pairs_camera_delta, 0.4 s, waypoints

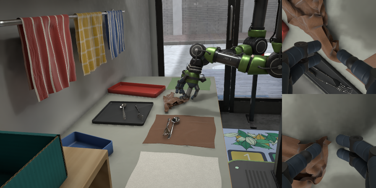R 275 12 1397, 5 97 25, 93 5 -37, 22, tips 0 -20 145, 12 19 146, -12 19 146. L 203 0 1260, -37 66 65, 19 74 -64, 22, tips 0 20 145, 12 -20 146, -12 -19 147. Base. Camera 515, -6 -94 -33

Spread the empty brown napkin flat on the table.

R: position x=+0 y=+4 z=+2 thumb thumb_x=+0 thumb_y=+1 thumb_z=+0 index index_x=+0 index_y=+0 index_z=+0 middle middle_x=+0 middle_y=+0 middle_z=+0 | L: position x=+0 y=-2 z=+14 rotation rx=+9.9 ry=-10.8 rz=-9.3 thumb thumb_x=+0 thumb_y=+0 thumb_z=+0 index index_x=+0 index_y=+0 index_z=+0 middle middle_x=+0 middle_y=+0 middle_z=+0 | base forward=+0 left=+0 turn_left=+0.0
